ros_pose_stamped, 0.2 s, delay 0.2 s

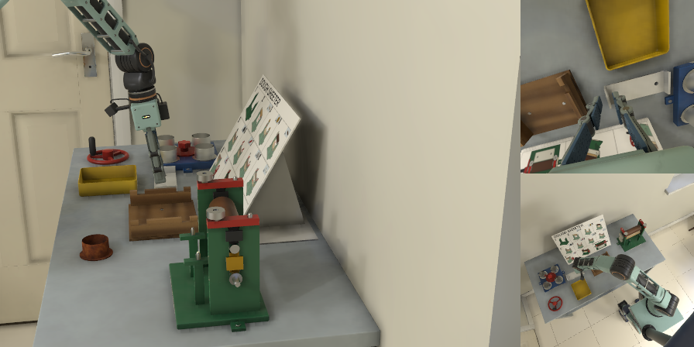R 514 336 58, 14 0 -99, 2 100 0, 26. Base. Camera 477 -1395 658, 15 93 -33, 99 -16 -1
pose: {position: {x: 0.5139, y: 0.3359, z: 0.0582}, orientation: {x: 0.012, y: 0.997, z: 0.001, w: 0.072}}
gripper: {position: 0.0262}
base: {forward: 0.0000, left: 0.0000, turn_left: 0.000}

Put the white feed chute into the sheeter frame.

pose: {position: {x: 0.5143, y: 0.3343, z: 0.0274}, orientation: {x: 0.013, y: 0.997, z: 0.001, w: 0.073}}
gripper: {position: 0.0002}
base: {forward: 0.0000, left: 0.0001, turn_left: 0.000}
